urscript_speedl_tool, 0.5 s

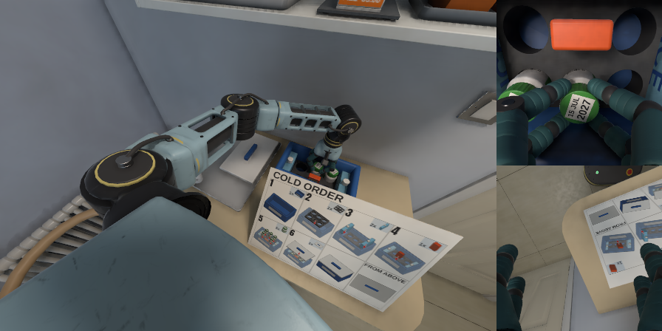R 395 237 -53, 0 100 0, -70 0 72, 112, tips 19 -66 131, 19 66 131, -19 66 131, -19 -66 131. L 275 523 390, 0 100 1, -88 0 47, 14, tips 19 15 130, 19 -15 130, -19 -15 130, -19 15 130. Base. Head 46 53. Camera 625, 0 80 60, 100 0 0

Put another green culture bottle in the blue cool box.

speedl(in_tool([0.000, 0.000, 0.000, 0.00, 0.00, 0.00]), a=5) # right
rq_move(0) # right
set_thumb([0.000, 0.000, 0.000]) # right
set_index([0.000, 0.000, 0.000]) # right
set_middle([0.000, 0.000, 0.000]) # right
set_ring([0.000, 0.000, 0.000]) # right
speedl(in_tool([0.000, 0.004, -0.021, 0.00, 0.00, 0.00]), a=5) # left
rq_move(207) # left
set_thumb([0.000, 0.018, 0.003]) # left
set_index([-0.002, -0.022, 0.005]) # left
set_middle([-0.002, -0.026, 0.008]) # left
set_ring([-0.002, 0.027, 0.007]) # left
set_base([0.000, 0.000, 0.000])
set_head([0.00, 0.00])
